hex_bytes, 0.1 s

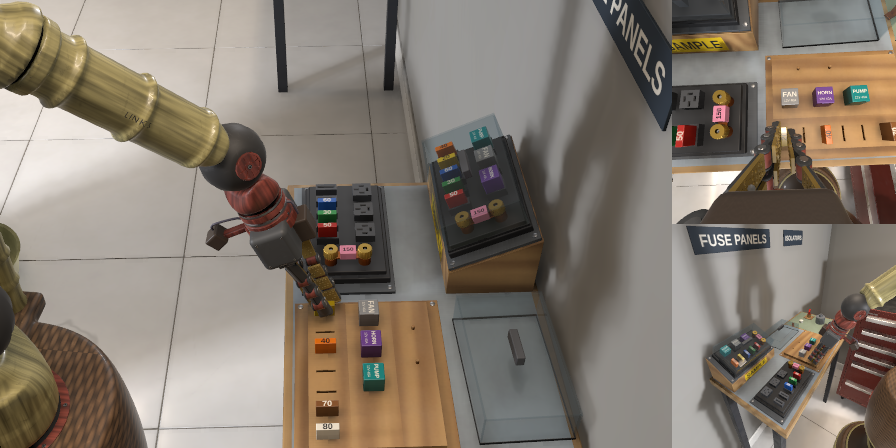R -21 878 797, 38 93 0, 3 -1 -100, 8. Camera 906, 0 68 74, 100 0 0

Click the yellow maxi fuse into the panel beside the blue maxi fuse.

83D7FA772800800800FFF
